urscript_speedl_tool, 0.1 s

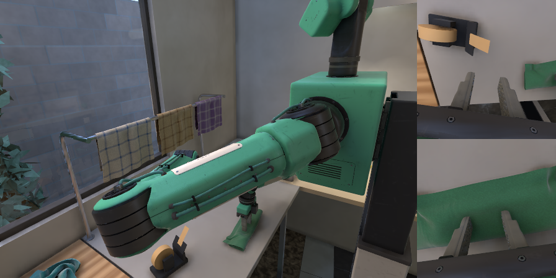R 130 706 826, 0 100 0, 50 0 87, 43. L -90 528 684, 1 100 0, 76 -1 65, 35. Base. Camera 730, -2 34 94, 100 5 0

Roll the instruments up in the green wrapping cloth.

speedl(in_tool([-0.019, 0.000, 0.000, 0.00, 0.00, 0.00]), a=5) # right
rq_move(155) # right
speedl(in_tool([0.000, 0.000, 0.000, 0.00, 0.00, 0.00]), a=5) # left
rq_move(175) # left
set_base([0.000, 0.000, 0.00])
